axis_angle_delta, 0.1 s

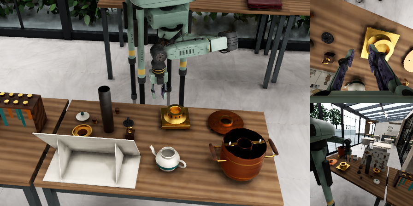R 510 -167 173, 0 1 -100, 11 99 1, 36. Base. Camera 1785 -616 1243, -73 24 -64, 32 95 0

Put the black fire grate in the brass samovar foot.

position: -0.7 -5.1 -2.1; rotation: -0.37 -0.06 -0.93 1.1
base: 0.0 0.0 0.0
